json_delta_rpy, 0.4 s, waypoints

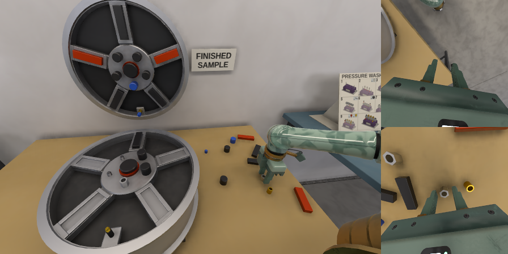R 353 -507 24, 0 -1 -100, -85 53 0, 36. L 385 423 269, -1 0 -100, -28 96 0, 35. Base. Head -32 34. Camera 186 -47 528, 71 -44 -56, -52 -85 0

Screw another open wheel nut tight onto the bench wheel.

{"right": {"position": {"x": 0.1, "y": 0.0, "z": -0.1}, "grip": 0.00}, "left": {"position": {"x": 0.1, "y": -0.2, "z": -0.1}}, "base": {"forward": 0.1, "left": 0.1, "turn_left": 0.0}}
